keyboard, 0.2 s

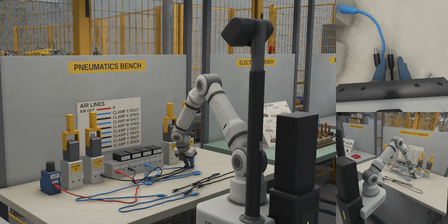R 120 613 2210, 29 86 41, 81 0 -58, 23. Base. Camera 633, 0 15 99, 100 0 0

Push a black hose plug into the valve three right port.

> x23
